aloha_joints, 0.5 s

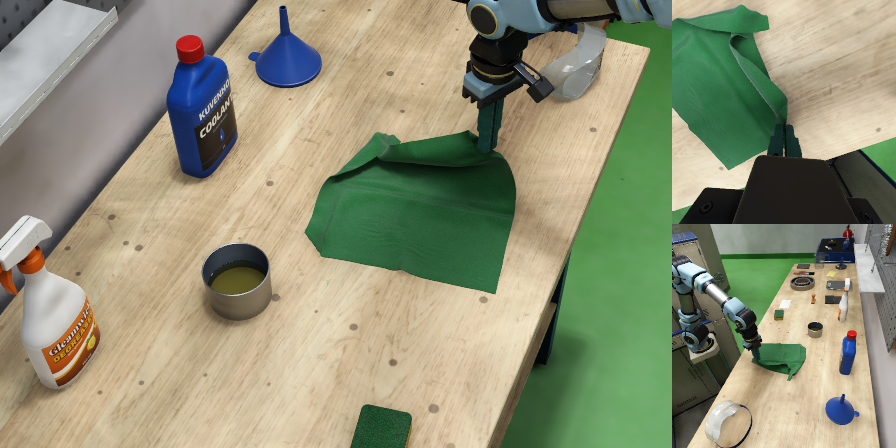R joints 45 13 -16 110 5 57 10, 394 -513 92, 1 0 -100, -96 -29 -1, 2. Torso joints 591. Camera 929 447 1164, -19 -63 -75, -94 34 -4
[0.783, 0.229, -0.281, 1.919, 0.082, 1.001, 0.179, 0.03, 0.591]

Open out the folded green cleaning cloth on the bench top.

[0.888, 0.294, -0.342, 1.999, 0.130, 0.872, 0.153, 0.05, 0.591]
